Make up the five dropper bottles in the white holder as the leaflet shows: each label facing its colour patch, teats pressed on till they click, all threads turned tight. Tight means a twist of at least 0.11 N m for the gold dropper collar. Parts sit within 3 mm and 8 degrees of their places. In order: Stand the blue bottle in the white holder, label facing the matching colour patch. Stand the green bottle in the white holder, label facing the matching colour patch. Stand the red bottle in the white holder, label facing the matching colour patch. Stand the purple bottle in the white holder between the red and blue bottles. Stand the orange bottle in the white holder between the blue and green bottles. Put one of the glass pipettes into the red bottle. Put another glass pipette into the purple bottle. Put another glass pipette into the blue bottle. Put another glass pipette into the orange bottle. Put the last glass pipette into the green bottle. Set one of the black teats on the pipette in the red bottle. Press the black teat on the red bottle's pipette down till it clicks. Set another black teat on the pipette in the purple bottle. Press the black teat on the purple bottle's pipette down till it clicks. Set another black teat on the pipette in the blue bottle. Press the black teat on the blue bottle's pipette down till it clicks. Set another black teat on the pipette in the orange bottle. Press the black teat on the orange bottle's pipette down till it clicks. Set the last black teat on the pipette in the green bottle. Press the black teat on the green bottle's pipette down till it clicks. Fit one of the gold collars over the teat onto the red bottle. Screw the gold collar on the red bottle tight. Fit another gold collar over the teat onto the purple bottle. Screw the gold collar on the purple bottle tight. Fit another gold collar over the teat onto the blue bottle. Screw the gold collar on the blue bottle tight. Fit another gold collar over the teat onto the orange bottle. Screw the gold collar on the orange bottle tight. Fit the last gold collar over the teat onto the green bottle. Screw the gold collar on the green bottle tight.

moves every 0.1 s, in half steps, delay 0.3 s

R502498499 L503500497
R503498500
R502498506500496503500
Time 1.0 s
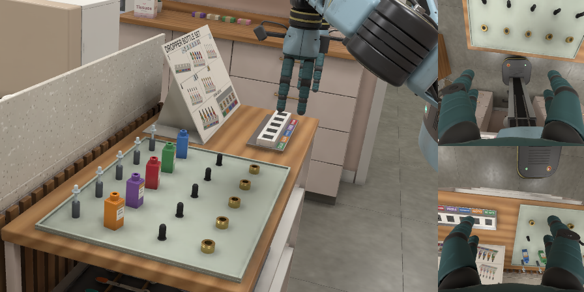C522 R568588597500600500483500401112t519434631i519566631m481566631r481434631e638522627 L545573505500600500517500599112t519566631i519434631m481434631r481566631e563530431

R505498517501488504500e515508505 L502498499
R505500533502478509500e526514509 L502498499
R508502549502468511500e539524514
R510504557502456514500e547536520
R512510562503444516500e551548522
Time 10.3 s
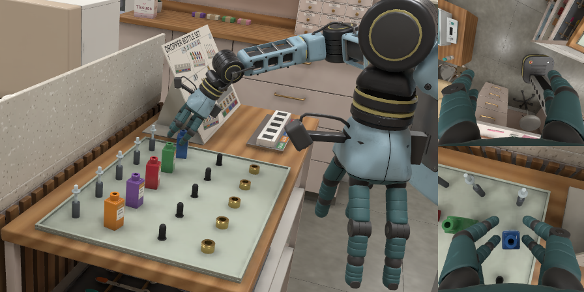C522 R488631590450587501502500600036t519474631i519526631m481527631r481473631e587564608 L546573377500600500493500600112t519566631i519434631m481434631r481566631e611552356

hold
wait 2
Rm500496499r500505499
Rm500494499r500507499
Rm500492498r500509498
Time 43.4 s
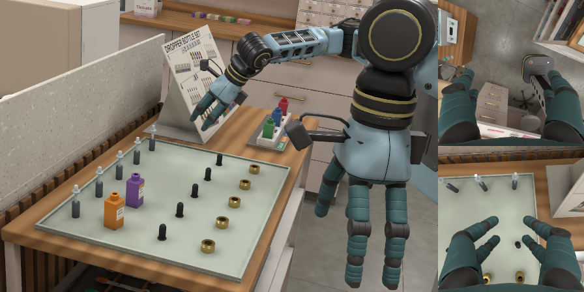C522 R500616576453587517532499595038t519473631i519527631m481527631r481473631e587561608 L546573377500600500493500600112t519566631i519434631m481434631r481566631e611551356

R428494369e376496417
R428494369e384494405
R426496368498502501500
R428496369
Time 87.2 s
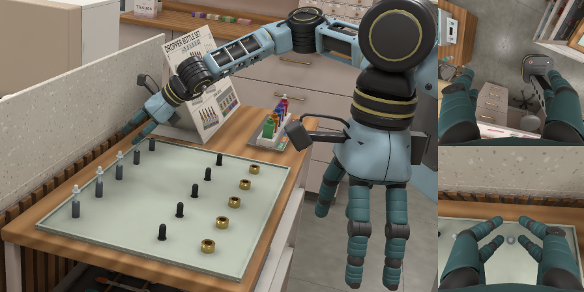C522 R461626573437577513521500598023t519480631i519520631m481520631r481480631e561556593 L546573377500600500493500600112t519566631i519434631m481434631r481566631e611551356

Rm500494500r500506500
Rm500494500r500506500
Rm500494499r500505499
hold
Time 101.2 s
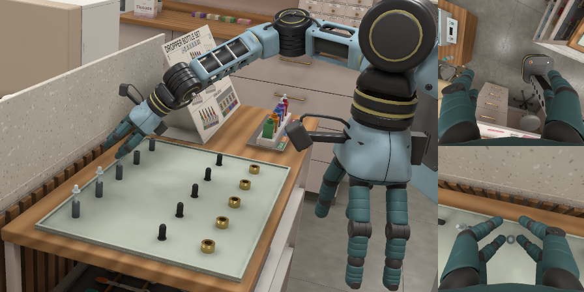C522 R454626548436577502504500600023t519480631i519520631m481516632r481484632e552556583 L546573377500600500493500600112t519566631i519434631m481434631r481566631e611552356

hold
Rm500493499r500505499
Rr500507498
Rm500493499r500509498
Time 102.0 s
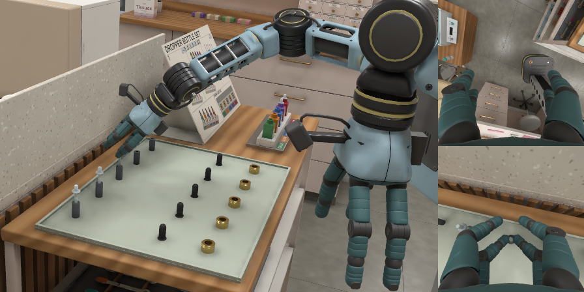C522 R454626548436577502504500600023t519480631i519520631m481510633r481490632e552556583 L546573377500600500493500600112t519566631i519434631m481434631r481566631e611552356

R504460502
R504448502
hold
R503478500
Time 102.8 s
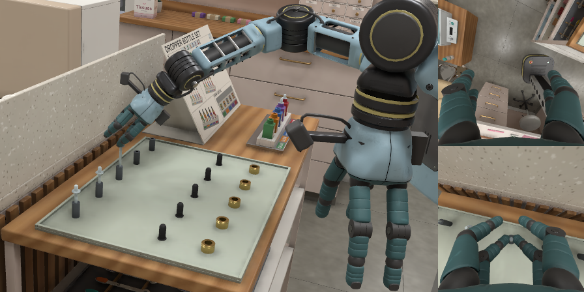C522 R454619548436576502504500600023t519480631i519520631m481510632r481491632e553554584 L546573377500600500493500600112t519566631i519434631m481434631r481566631e611552356

R523436520500502500500
R549432547500506500500
R573448571500508500500e572482567
R592466590500510500500
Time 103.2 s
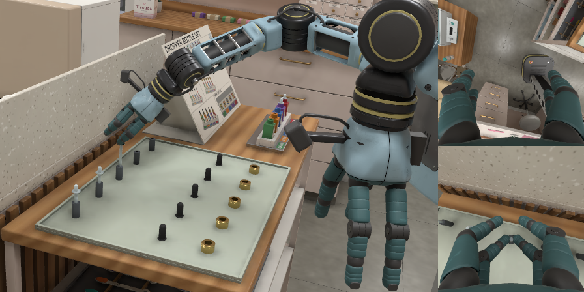C522 R455615549436576503504500600023t519480631i519520631m481510632r481491632e555552586 L546573377500600500493500600112t519566631i519434631m481434631r481566631e611552356

R600476599500510500500
R604480600499510498500
R604482600499510498500
R604482600500510497500
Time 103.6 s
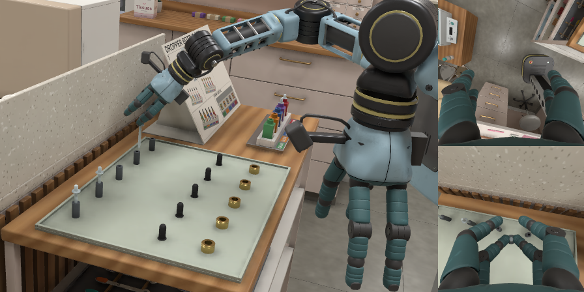C522 R468608562435576506509500600023t519480631i519520631m481510632r481491632e568551598 L546573377500600500493500600112t519566631i519434631m481434631r481566631e611552356

R604482600502510499500
R604482600502510499500
R604482600500510500500
R604482600499510498500
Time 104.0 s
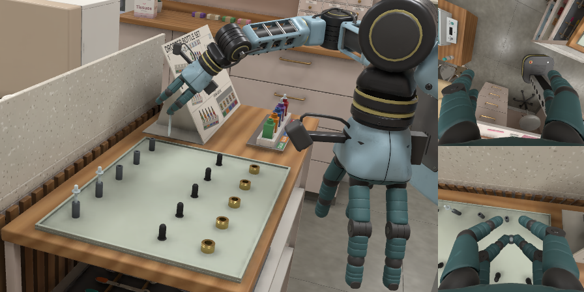C522 R484605578436576509514500599023t519480631i519520631m481510632r481491632e588557608 L546573377500600500493500600112t519566631i519434631m481434631r481566631e611552356

R604482600500512497500e619566497
R605484602500512497500
R604486603502512499500
R602490605502510499500
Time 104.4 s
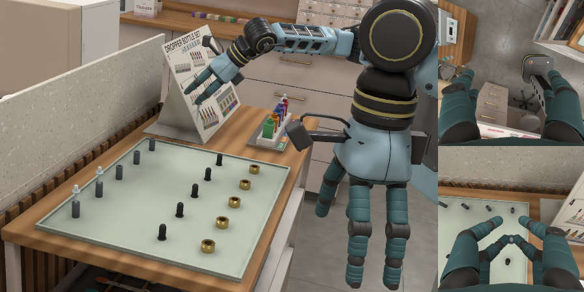C522 R501602594436576512519501598023t519480631i519520631m481510632r481491632e609567610 L546573377500600500493500600112t519566631i519434631m481434631r481566631e611551356

R599492607502510499500e590546466
R598496608502512499500e580542464
R599498610499512498500e571538462
R599498610499512498500e563530463
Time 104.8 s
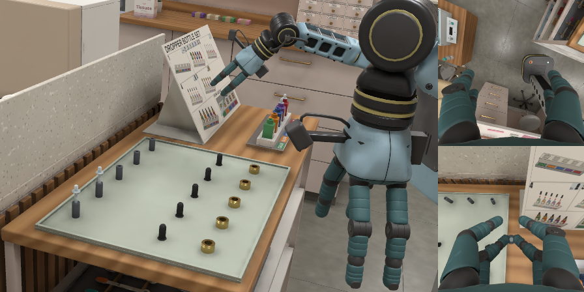C522 R517600611437576516525500597023t519480631i519520631m481510632r481491632e626576606 L546573377500600500493500600112t519566631i519434631m481434631r481566631e611551356

R599498610502512499500e555524465
R599498610502510499500e547518469
R599498610502510499500e540514473
R599498610502512499500e531508478
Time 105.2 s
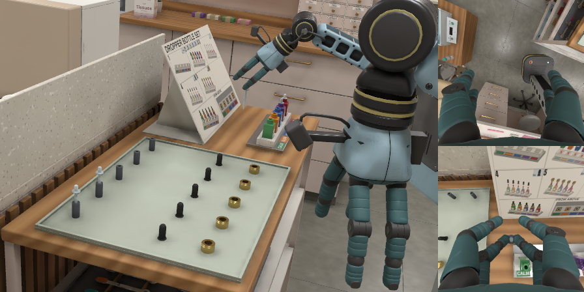C522 R532599628438576519531501595023t519480631i519520631m481510632r481491632e636582600 L546573377500600500493500600112t519566631i519434631m481434631r481566631e611551356

R596500607502512499500e524506482
R586516595500510500500e518508484
R571530578500508500500e514510485
R548530551
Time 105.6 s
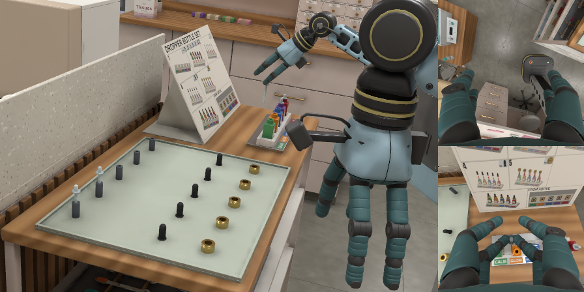C522 R548599646440577523536500593023t519480631i519520631m481510632r481491632e642584596 L546573377500600500493500600112t519566631i519434631m481434631r481566631e611551356

hold
hold
hold
R503500500
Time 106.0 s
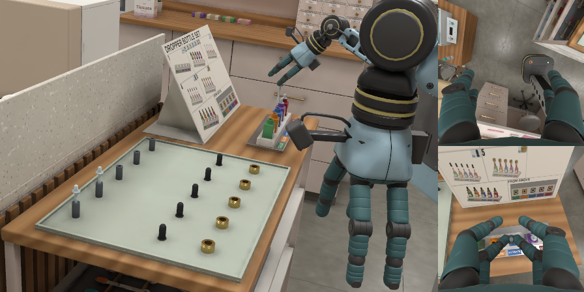C522 R557603656440576524539501592023t519480631i519520631m481510632r481491632e644585594 L546573378500600500493500600112t519566631i519434631m481434631r481566631e611551356

hold
R501510502
R501532502
R501552502
R502562499e505520488
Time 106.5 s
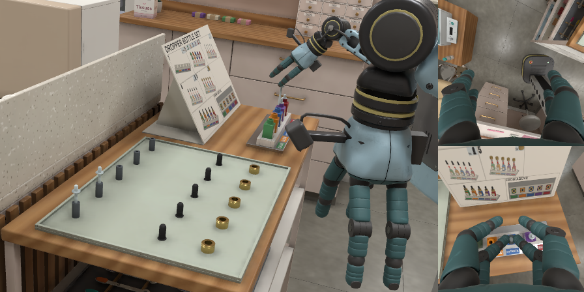C522 R557604656441577525539500592023t519480631i519520631m481510632r481491632e644585594 L546573377500600500493500600112t519566631i519434631m481434631r481566631e611551356

R502566499e504522486
R502568499e501524486
R502558499
hold
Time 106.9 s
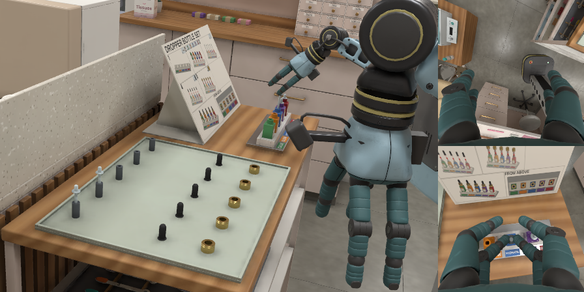C522 R557613656441577525539500592023t519480631i519520631m481510632r481491632e644588592 L546573377500600500493500600112t519566631i519434631m481434631r481566631e611551356

R502518499
hold
hold
hold
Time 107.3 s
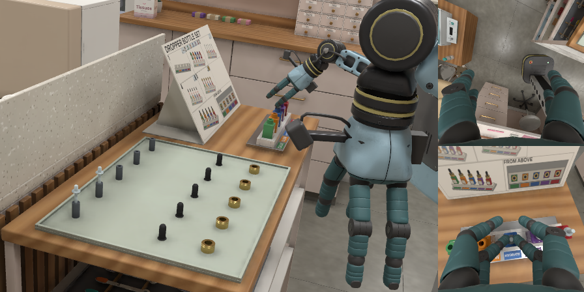C522 R557620656441577525539500592023t519480631i519520631m481510632r481491632e645590591 L546573378500600500493500600112t519566631i519434631m481434631r481566631e611551356

hold
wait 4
Rm500504499r500496499
hold
Rm500504499r500496499
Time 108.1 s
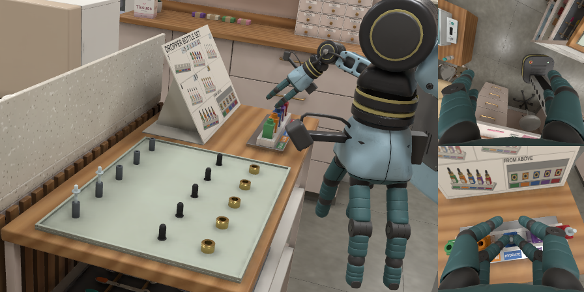C522 R557620656441577525539500592023t519480631i519520631m481510632r481491632e645590591 L546573377500600500493500600112t519566631i519434631m481434631r481566631e611551356

Rm500505500r500495500
Rm500506500r500494500
Rr500494500
hold
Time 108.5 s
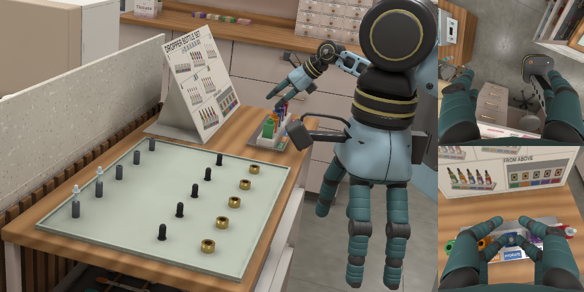C522 R557620656441577525539500592023t519480631i519520631m481514631r481487631e645590591 L546573377500600500493500600112t519566631i519434631m481434631r481566631e611551356

hold
hold
R487472482500498500500
R470450463500496500500
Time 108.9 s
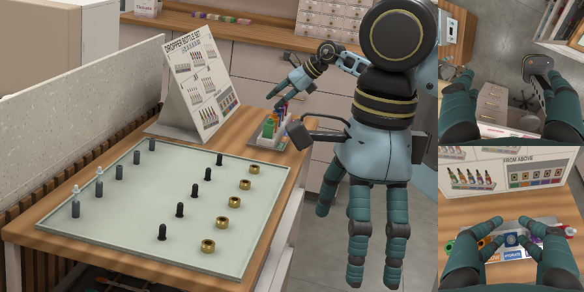C522 R557620656441577525539500592023t519480631i519520631m481519631r481481631e645590591 L546573377500600500493500600112t519566631i519434631m481434631r481566631e611551356

R446452433500492500500e494490511
R425470409500490500500e489496512
R411488392500488500500e482496516
R405496386500488500500e475496520
R406498383500486500500e466494525
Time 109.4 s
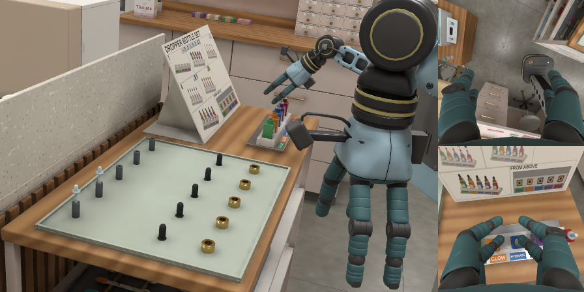C522 R552614650440577523537500593023t519480631i519520631m481519631r481481631e644588592 L546573378500600500493500600112t519566631i519434631m481434631r481566631e611551356

R407500382498486501500e458492528
R407498382498486501500e450488534
R407498382498486501500e439484537
R407498382498486501500e429478541
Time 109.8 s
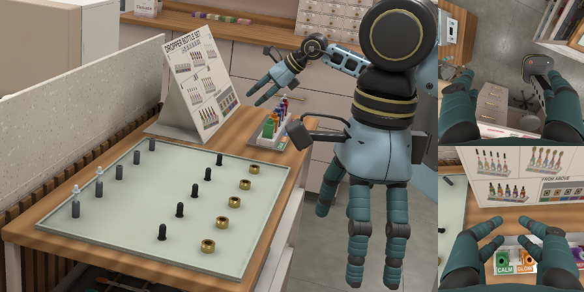C522 R536614632439577520531499595023t519480631i519520631m481519631r481481631e639587596 L546573377500600500493500600112t519566631i519434631m481434631r481566631e611551356

R407500382498486501500e419472541
R406498383498486501500e410448547
R407498385501486502500e398420547
R407498385500486500500e385402542
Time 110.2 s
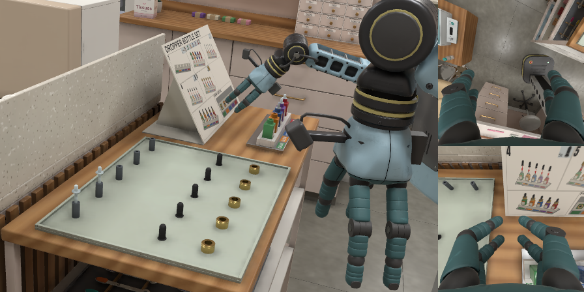C522 R520614613438577515524500597023t519480631i519520631m481519631r481481631e628584603 L546573377500600500493500600112t519566631i519434631m481434631r481566631e611551356

R407500382498484501500e373400529
R406500380498484501500
R406502378498484501500
R406500378498486501500
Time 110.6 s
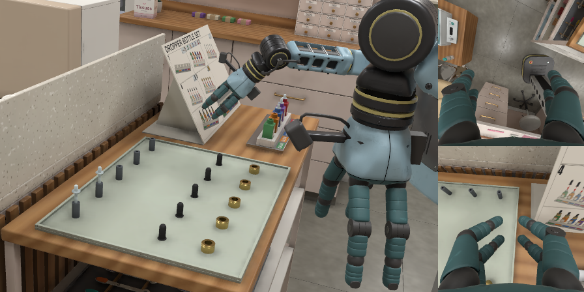C522 R505613594437577512517499599023t519480631i519520631m481519631r481481631e610570610 L546573377500600500493500600112t519566631i519434631m481434631r481566631e611551356

R406500378498486501500
R406498380498486501500
R406498380498486501500
R404498382498486501500
